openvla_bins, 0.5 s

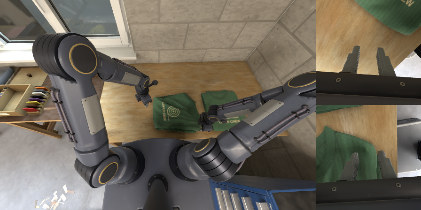R 295 150 789, 0 48 88, -4 87 -48, 35. L -83 -12 739, 0 48 88, 53 74 -41, 30. Base. Head -2 61. Camera 1584, 0 -48 -87

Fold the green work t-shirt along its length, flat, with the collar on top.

137 126 162 127 139 149 103 128 128 128 128 128 128 70 128 128 128 128 128
